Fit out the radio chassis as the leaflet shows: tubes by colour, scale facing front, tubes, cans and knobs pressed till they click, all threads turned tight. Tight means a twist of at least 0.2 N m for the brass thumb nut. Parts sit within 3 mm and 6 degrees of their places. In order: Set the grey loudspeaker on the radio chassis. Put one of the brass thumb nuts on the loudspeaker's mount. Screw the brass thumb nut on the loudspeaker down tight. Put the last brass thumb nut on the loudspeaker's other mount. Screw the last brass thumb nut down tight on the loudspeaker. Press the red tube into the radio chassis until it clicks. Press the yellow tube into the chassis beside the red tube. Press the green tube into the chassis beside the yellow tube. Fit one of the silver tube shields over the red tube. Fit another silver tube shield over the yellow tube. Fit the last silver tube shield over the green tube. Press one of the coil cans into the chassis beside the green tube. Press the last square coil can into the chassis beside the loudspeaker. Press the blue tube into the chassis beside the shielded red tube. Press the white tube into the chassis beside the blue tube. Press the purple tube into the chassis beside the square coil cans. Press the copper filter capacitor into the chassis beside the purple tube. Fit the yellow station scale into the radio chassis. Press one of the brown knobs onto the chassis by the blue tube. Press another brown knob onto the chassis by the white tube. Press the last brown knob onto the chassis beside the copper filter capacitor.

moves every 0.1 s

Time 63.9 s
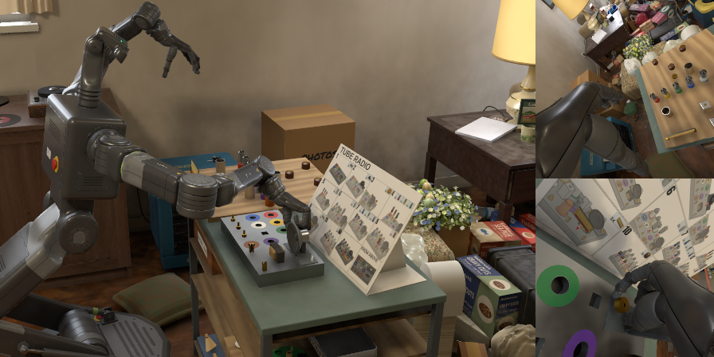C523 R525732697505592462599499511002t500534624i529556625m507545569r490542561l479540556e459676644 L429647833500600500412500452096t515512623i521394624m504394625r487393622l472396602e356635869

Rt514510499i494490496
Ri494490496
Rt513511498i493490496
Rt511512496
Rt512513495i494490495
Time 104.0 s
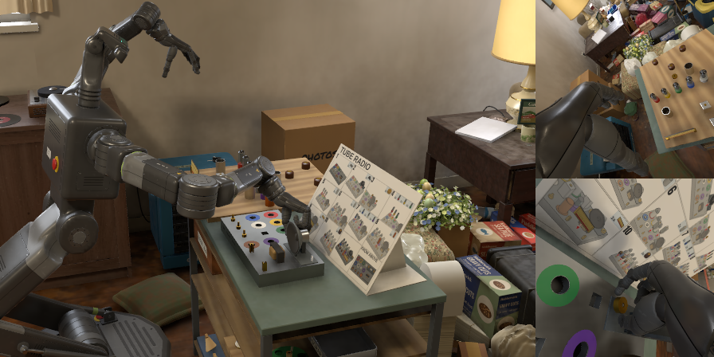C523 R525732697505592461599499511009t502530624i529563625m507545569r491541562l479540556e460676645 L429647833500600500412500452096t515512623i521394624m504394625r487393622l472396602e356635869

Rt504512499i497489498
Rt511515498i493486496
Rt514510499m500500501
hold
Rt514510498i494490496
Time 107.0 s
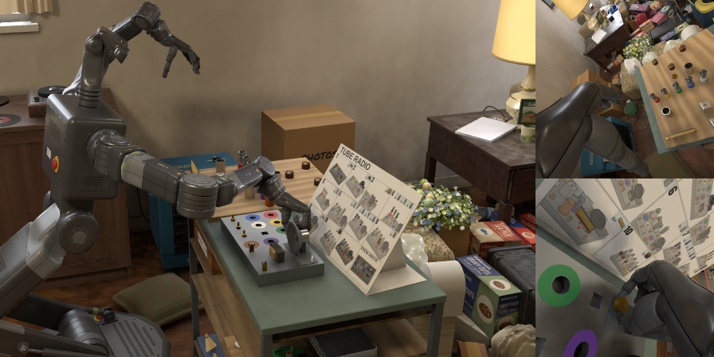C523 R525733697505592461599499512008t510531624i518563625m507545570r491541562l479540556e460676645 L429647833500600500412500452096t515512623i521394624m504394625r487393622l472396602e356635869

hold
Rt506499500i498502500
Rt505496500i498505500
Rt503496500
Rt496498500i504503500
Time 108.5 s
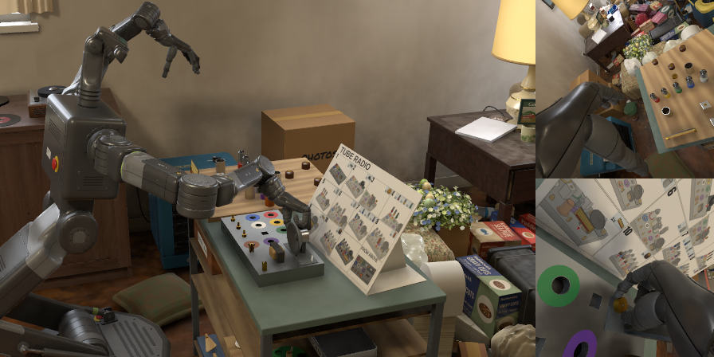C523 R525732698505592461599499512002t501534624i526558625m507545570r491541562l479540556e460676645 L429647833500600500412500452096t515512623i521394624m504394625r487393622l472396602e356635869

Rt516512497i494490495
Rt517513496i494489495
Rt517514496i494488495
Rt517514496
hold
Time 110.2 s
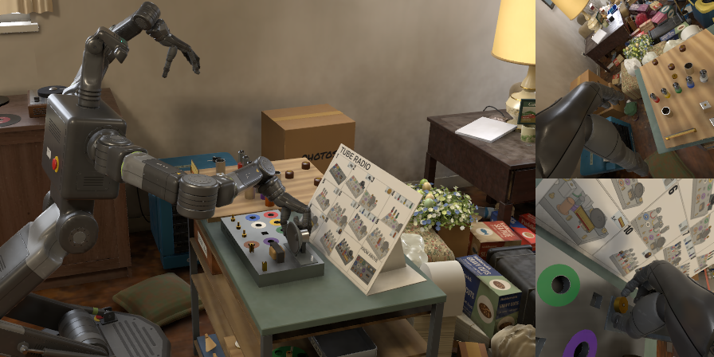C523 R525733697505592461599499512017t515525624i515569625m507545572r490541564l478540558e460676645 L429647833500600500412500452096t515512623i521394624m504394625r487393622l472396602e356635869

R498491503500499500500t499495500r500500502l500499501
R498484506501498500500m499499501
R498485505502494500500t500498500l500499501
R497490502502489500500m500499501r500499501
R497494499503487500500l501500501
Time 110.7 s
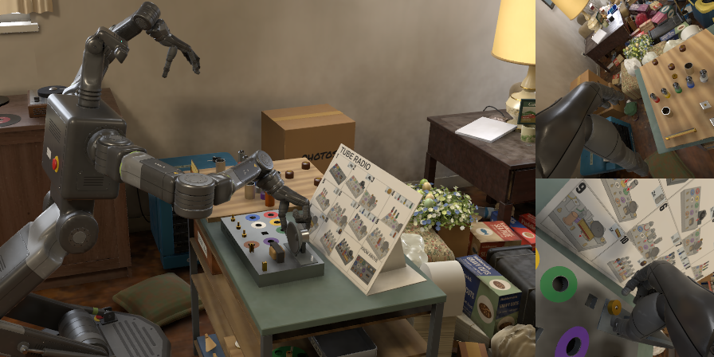C523 R525728699509593464597499523022t515521624i515572625m506544574r490540566l478539559e458675643 L429647833500600500412500452096t515512623i521394624m504394625r487393622l472396602e356635869

R497495499503487501500
R497495499503487501500t500501500
R497495500503487501500
R498495500502489501500
R498496500502492501500
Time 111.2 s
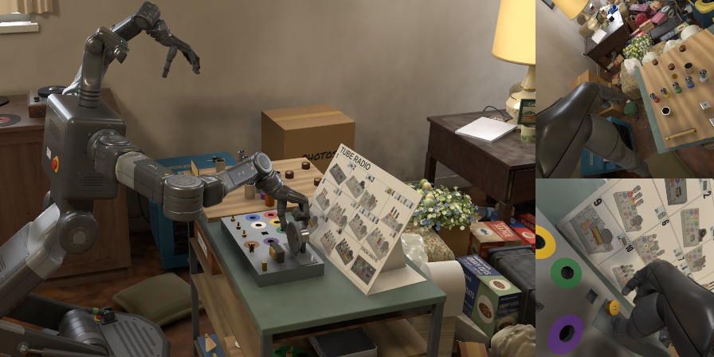C523 R524726699515595471590500544021t515522624i515572625m506543574r490540566l479539560e452673637 L429647833500600500412500452096t515512623i521394624m504394625r487393622l472396602e356635869

hold
R499499500500499500500
hold
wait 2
Rt500497501i500505501m500500503
Rt500487502i502513502m499502518
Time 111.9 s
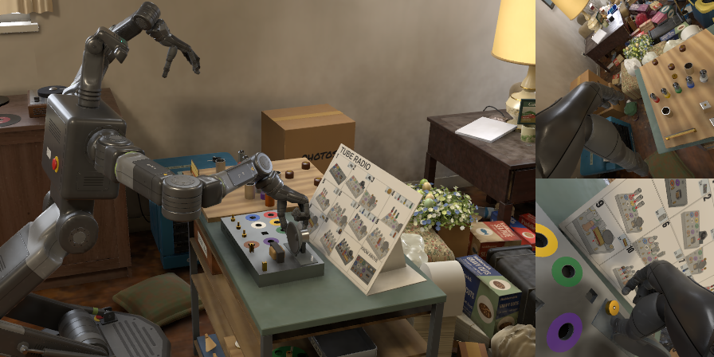C523 R524726699515595472589500546025t515520625i515575626m506543576r490540566l479539560e451673636 L429647833500600500412500452096t515512623i521394624m504394625r487393622l472396602e356635869

Rt500476501i505525501m498522541
Rt500472498i507527498m499553545
Rt500479497i506519497m501553529
Rm502539509
Rm501518500
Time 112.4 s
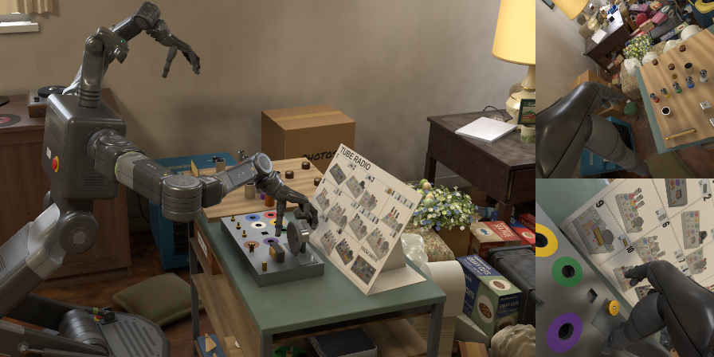C523 R524726699515595472589500546096t515488623i523606624m506601626r490540566l479539560e451673636 L429647833500600500412500452096t515512623i521394624m504394625r487393622l472396602e356635869

Ri501500500
Rt500502501i501498501m500498500
R499500500t500507501i500493501m500490500
R499501499t500511501i500488501m500488500
R499502499t500514501i500490500m500488500
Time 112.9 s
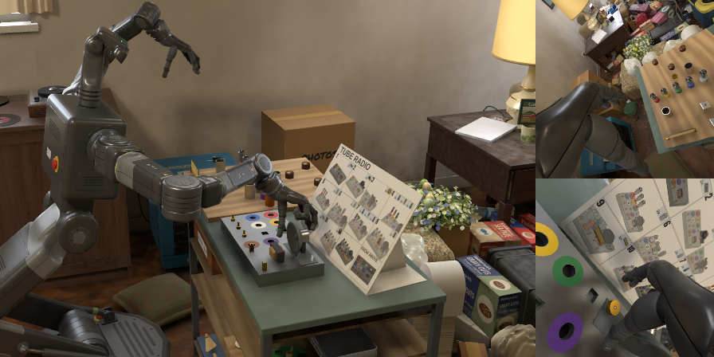C523 R524727699515595472589500546084t514496624i523595627m506595625r490540566l479539560e451673636 L429647833500600500412500452096t515512623i521394624m504394625r487393622l472396602e356635869

R500503499i500494499m500488500
R500503499i500493499m500488500
R499502499t500503499i500490500m500488500
R500504498500499500500t500508500i500490500m500488500
R500507497t500510500i500489500m500495500
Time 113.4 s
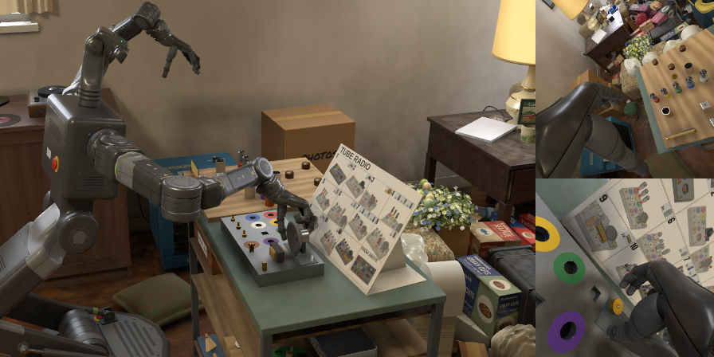C523 R524729698515595472589500547058t515507625i523583626m506577625r490540566l479539560e451674636 L429647833500600500412500452096t515512623i521394624m504394625r487393622l472396602e356635869

R500509497t500509500i500490500m500495500
R500509497t500509500i500495500
R500505498t500500499
Rt501505499i500496499m500496499r500500498l500500499
Rt500504500i500498500m501500500r500500499l500499500
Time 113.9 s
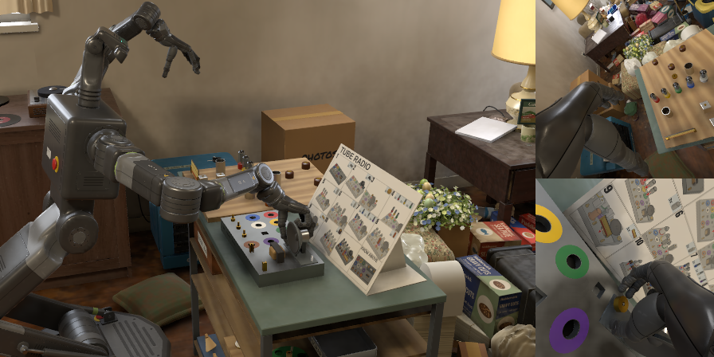C523 R525733697515595472588500547039t515518624i523572625m506571625r490540565l479539559e450674635 L429647833500600500412500452096t515512623i521394624m504394625r487393622l472396602e356635869

Rt500504500i500498500m500499500
Rt500501500i500499500m500498500r500500501l500500501
Rt500505500i500495500m500495500
R500499501500501500500i500495500m500495500
Rt500505500i500495500m500495500
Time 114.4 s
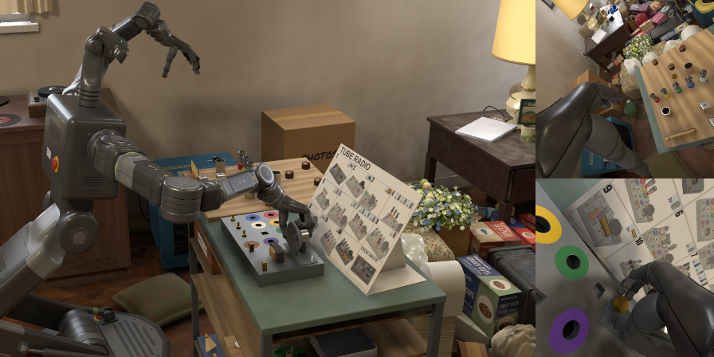C523 R525733697515595472589500546029t515524624i523568625m506567625r490540566l479539560e451674636 L429647833500600500412500452096t515512623i521394624m504394625r487393622l472396602e356635869

Rt500505500i500495500m500495500
Rt500505500i500495500m500495500
Rt500505500i500495500m500495500
Rt500501500i500499500m500499500
Rt502515495i499492497m500493496r500500499l500500499
Rt504531487i498485494m499486492r500500497l501500497
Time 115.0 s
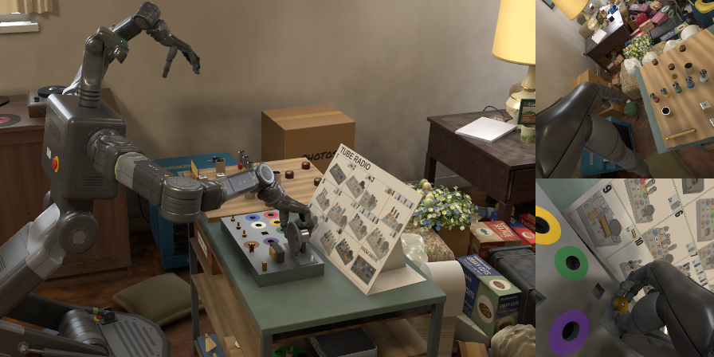C523 R525733697515595472589500546018t515529624i524563625m506562625r490540566l478539559e451674636 L429647833500600500412500452096t515512623i521394624m504394625r487393622l472396602e356635869

R499499500500503500500t506542478i497478490m499480489
R499498500500506500500t506540479r500500497l501501497
R498498501500507500500t506540479i495478491m497480490r500500497l501500497
R497499502500507500500r500500497l500500498
R498498502500507500500i495479491r500500497l500500498
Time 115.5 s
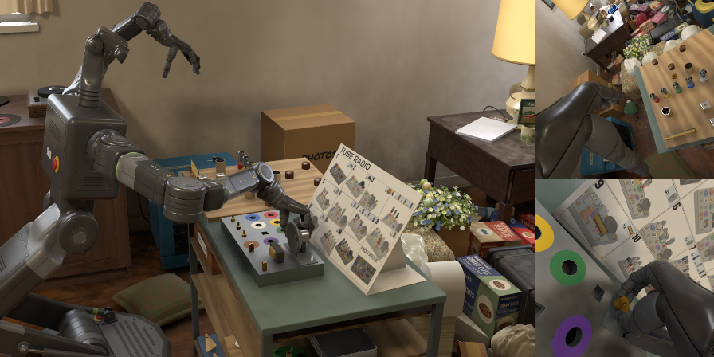C523 R525733697512595471593500537016t512531623i521562625m505562625r490540561l479539555e452675637 L429647833500600500412500452096t515512623i521394624m504394625r487393622l472396602e356635869

R500498500500508500500
R500497500500508500500t511540480i499477491r500501497l500501498
R500497500499508500500
R499497500499508500500
R499497500500508500500t512540479i499478491r500501499l500501498
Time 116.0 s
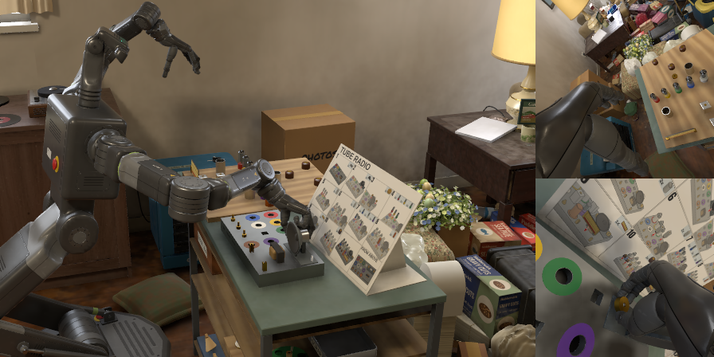C523 R525733697507595470597500523016t511531624i521562625m504561625r490541558l479541553e455676640 L429647833500600500412500452096t515512623i521394624m504394625r487393622l472396602e356635869

R499498500500508500500
R499498500499508500500
R498498501499508501500r499501499
R498499502500508501500t510540479m501484492e507498507
R499499503500507500500
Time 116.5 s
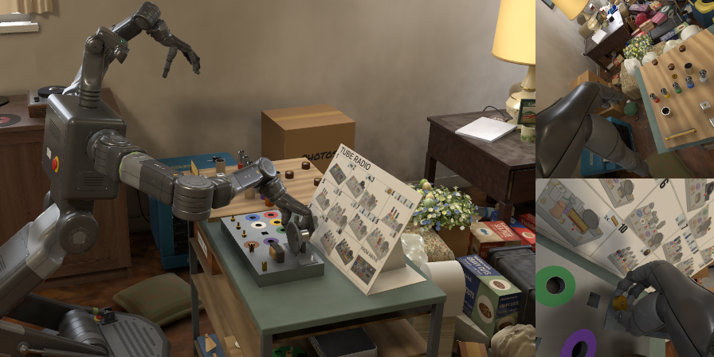C523 R525733696503595469600500510013t512532623i527561625m504558624r490542556l478541551e457676642 L429647833500600500412500452096t515512623i521394624m504394625r487393622l472396602e356635869

R499499503499507500500i493478490r500501499
R499499503499508501500
R498499503499508501500t513540479
R498499504500507501500
R498499504500506501500i489478490m500486492
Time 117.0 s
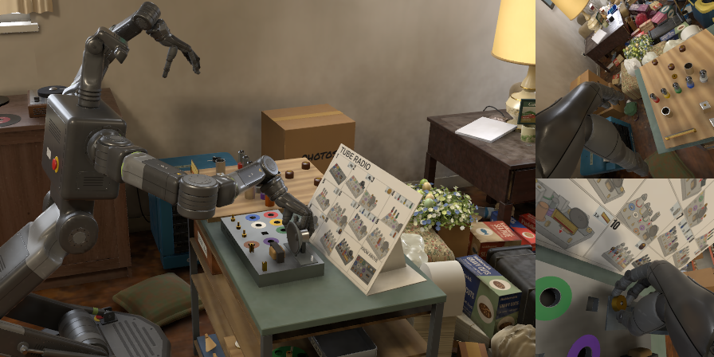C523 R525733696499595469600499496010t510533623i531559624m505557624r490543556l478541551e460676645 L429647833500600500412500452096t515512623i521394624m504394625r487393622l472396602e356635869

R498499504499504501500t515539479
Ri489477489
hold
R498499504500500501500t517540478
R499498500500500500500
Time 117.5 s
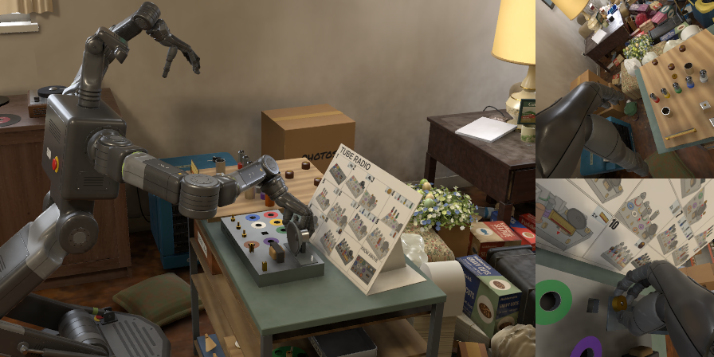C523 R525733696498595469600499492011t510533623i528560625m505557624r490543556l478541551e461676646 L429647833500600500412500452096t515512623i521394624m504394625r487393622l472396602e356635869

hold
Rt518540477i492474487
hold
R499498500500500500500
Rt517541477i495473487m500487493
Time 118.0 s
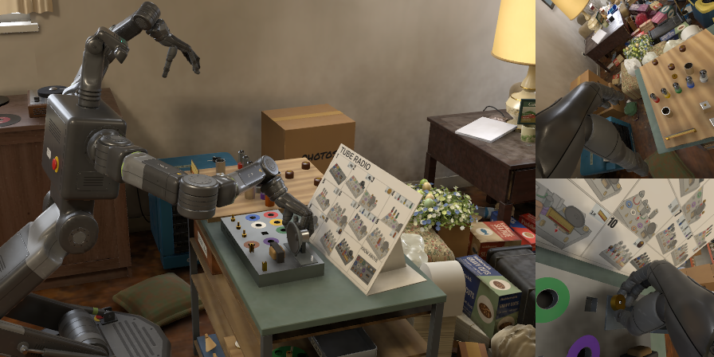C523 R525733695499595469600499493011t514533623i521563625m506554622r489542556l478541551e460676645 L429647833500600500412500452096t515512623i521394624m504394625r487393622l472396602e356635869

Rt515540477i498474488m500491495
hold
Ri497473487
Rt512533484i498478491m499493496
Rt505513496i500491498m500497499
Rt500499500i501500500m500501500
Rt500499500i501501500
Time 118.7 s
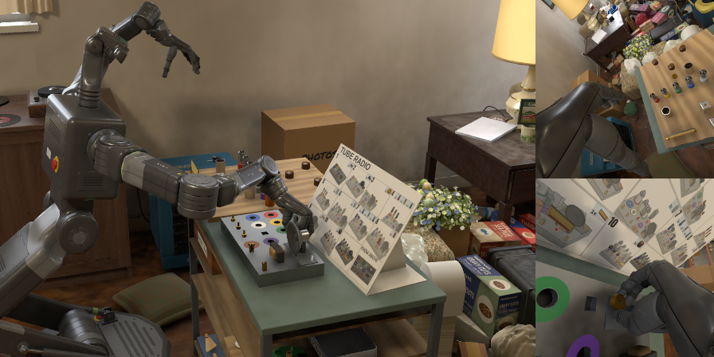C523 R525733695499595467600499493012t514532624i522564626m506555623r490542555l478541551e460676645 L429647833500600500412500452096t515512623i521394624m504394625r487393622l472396602e356635869

Rt501499500i500502500m500502500
Rt501499500i500502500m500502500
R499499502t501496500i500505500m501506500r500499501l500500501
Rt502490500i501509500m501515501r500499504l500499504
Rt502490500i501506500m500517501r500497505l501497504
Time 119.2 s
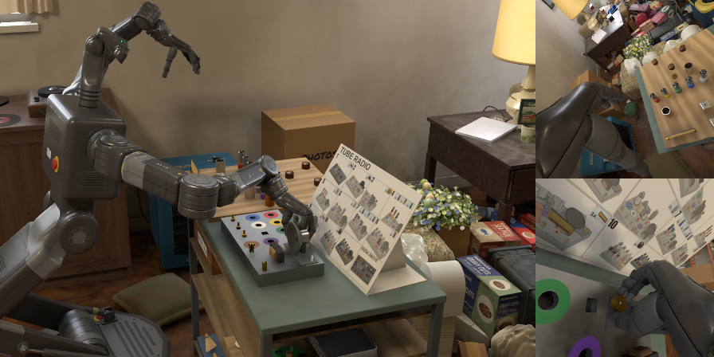C523 R525733696499595469600499492027t514525624i522570626m507564624r490542557l478541552e460676645 L429647833500600500412500452096t515512623i521394624m504394625r487393622l472396602e356635869

Rt501495500i501502499m500511501r500499506l501498505
Rt500500501i501499500m500502501l500500503
Rm500498501r500500502l500500503
Rr500500502
Rt500501500r500500502l501500502
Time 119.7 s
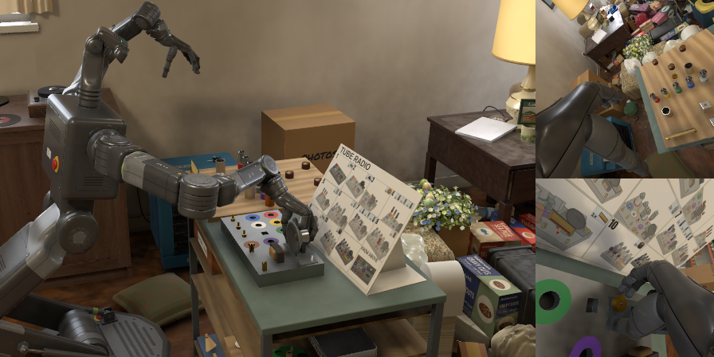C523 R525733696499595469600499492037t515521625i524572626m507572625r490540564l478539558e460676645 L429647833500600500412500452096t515512623i521394624m504394625r487393622l472396602e356635869

Rr500500502l501500502
Rr500500502l501500502
Rl500500502
hold
R499499501500497501500l500501501
R498500503500494501500
R498499503500490501500
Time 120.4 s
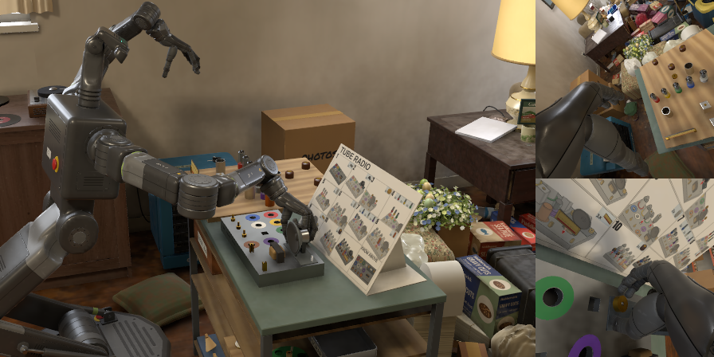C523 R525733697500595468600500498036t515522625i524572626m507572625r490540566l479539561e460676645 L429647833500600500412500452096t515512623i521394624m504394625r487393622l472396602e356635869

R498499501500487501500l500500499
R498499500500485500500
R498499500500485500500
R498499500500485500500
R498499500501485500500
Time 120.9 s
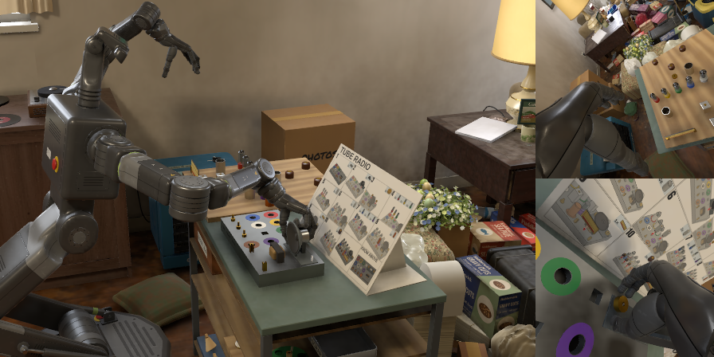C523 R525733697508595469597500526036t515522625i524572626m507572625r490540566l479539560e455675640 L429647833500600500412500452096t515512623i521394624m504394625r487393622l472396602e356635869

R498499500501486500500
R498499500500486500500i500500499
R499499500500488500500
R499499499500491500500
hold
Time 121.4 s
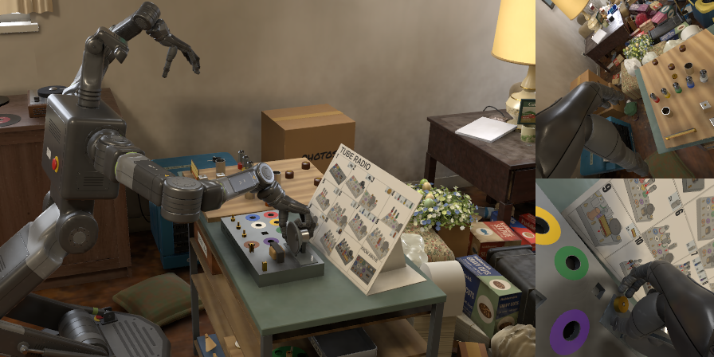C523 R525733697514595472589501545036t515521625i524572625m507572625r490540566l479539560e451674636 L429647833500600500412500452096t515512623i521394624m504394625r487393622l472396602e356635869

Ri500500501
hold
hold
R499499501500500499500t500503500i500498500m500497500
R499499501500499499500t500506500i500494500m500495500
Rm500495500
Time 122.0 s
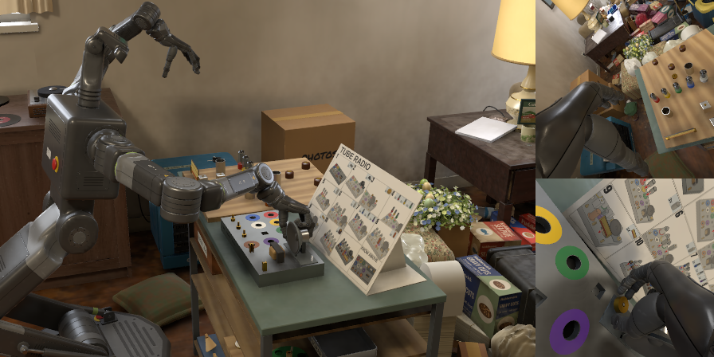C523 R525733697515595472589500546031t515524625i524570626m506570625r490540566l479539560e451674636 L429647833500600500412500452096t515512623i521394624m504394625r487393622l472396602e356635869

Rt500506500i500494500m500495500
R499499500t500505500i500494500m500495500
Rt501505500i500494500m500495500
Rt501501500i500498500m500499500
Rt502517495i499491497m499493497r500500499l500500499
R498499500500501500500t504533486i498484493m499485492r500500497l500500497
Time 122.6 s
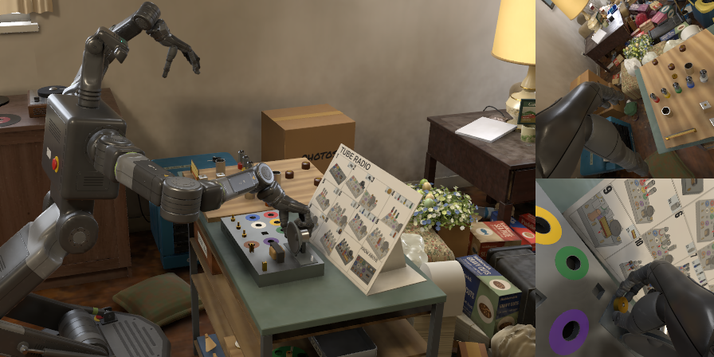C523 R525733697515595472589500547019t515529625i524563626m506564626r490540566l479539560e451674636 L429647833500600500412500452096t515512623i521394624m504394625r487393622l472396602e356635869

R499499500500503500500t506543477i497478490m499479489l501500497
R499499500500506500500t505535484i497482493m499484492r500500497
R500498501500507500500t504529488i496486495m499486494r500500497l501501498
R500499501500507500500t505532485i495484494m499484493l500500498
R500498500500508500500t506531486i496485494m500485493r500500497l500500498
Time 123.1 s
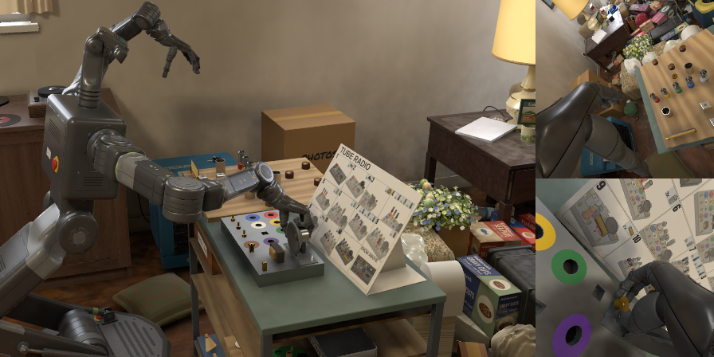C523 R525733697512595471593500538016t513532624i524562625m506563625r490540561l479540555e452675637 L429647833500600500412500452096t515512623i521394624m504394625r487393622l472396602e356635869

R500498500499508500500t507535483i496483493m499483492l500500498
R500498500499508500500t509538480i496481492m499481490r500501497l500501498
R500498499500508500500t510540479i496480492m500480490l500501498
R500498499500508500500r500501498l500501498
R500498499499508500500t511540478l500501498
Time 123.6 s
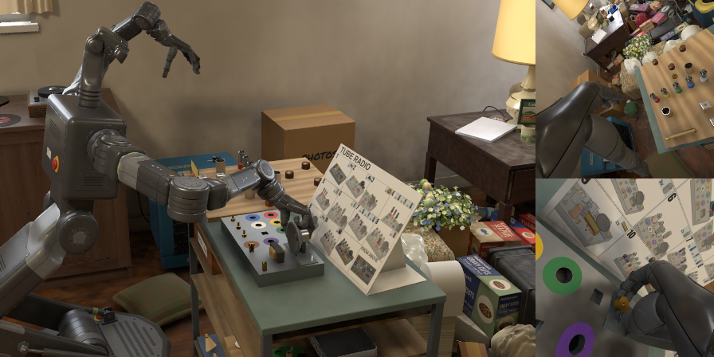C523 R525733697508595470597500526016t511531624i523562625m508563625r490541558l479541553e455676639 L429647833500600500412500452096t515512623i521394624m504394625r487393622l472396602e356635869

R499498501499508500500
R499498501500508500500t511540478m496481490r499501499
R499498501500507500500
R498498501500507500500
R499498501500508500500r500502499
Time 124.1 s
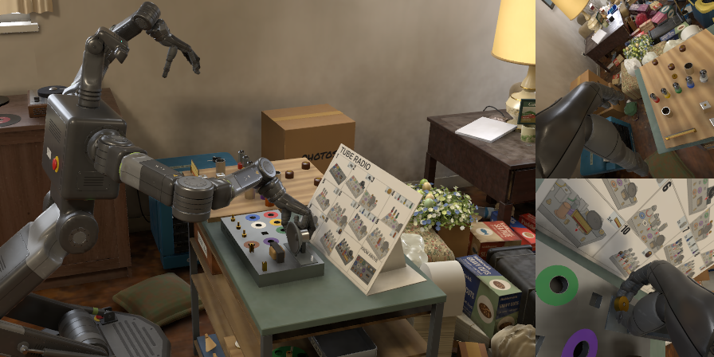C523 R525733697504595469599499511015t510532623i522562625m507562624r490542556l478542551e457677642 L429647833500600500412500452096t515512623i521394624m504394625r487393622l472396602e356635869

R499498501499508500500e507497507
R499498501499508500500t515540478
R499498500499508501500
R499498500500508501500
R499498501500508500500
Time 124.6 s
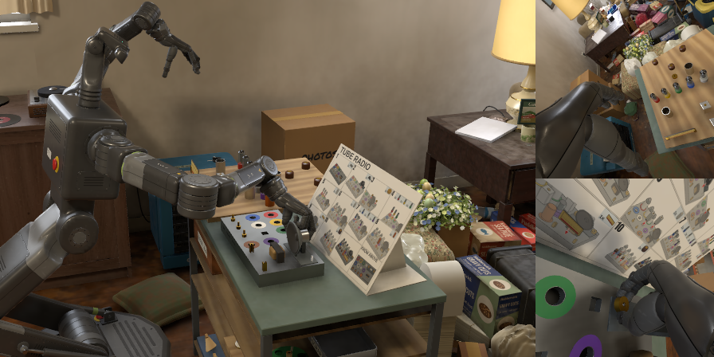C523 R525733697500595469600500499015t509532623i522562625m507562624r490543556l478542551e460676645 L429647833500600500412500452096t515512623i521394624m504394625r487393622l472396602e356635869

R498498501499506500500
Rt517541478
hold
hold
Rt510522492i499489496m499490496
Rt499500500i500499500m500499500
